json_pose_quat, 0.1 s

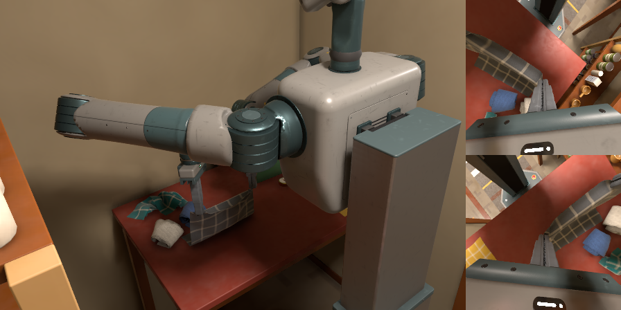R 438 -10 180, -17 7 -98, 70 71 -7, 2. L 430 208 181, -17 7 -98, -69 71 17, 2. Base. Camera -520 660 980, 73 -46 -50, -56 -82 -7
{"right": {"position": [0.438, -0.010, 0.180], "rotation": [0.091, -0.381, -0.920, 0.001], "gripper": 0.002}, "left": {"position": [0.430, 0.208, 0.181], "rotation": [0.064, 0.377, -0.922, -0.065], "gripper": 0.002}, "base": [0.000, 0.000, 0.000]}

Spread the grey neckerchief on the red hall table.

{"right": {"position": [0.404, -0.010, 0.148], "rotation": [0.093, -0.381, -0.920, 0.002], "gripper": 0.000}, "left": {"position": [0.396, 0.208, 0.148], "rotation": [0.067, 0.377, -0.922, -0.065], "gripper": 0.000}}
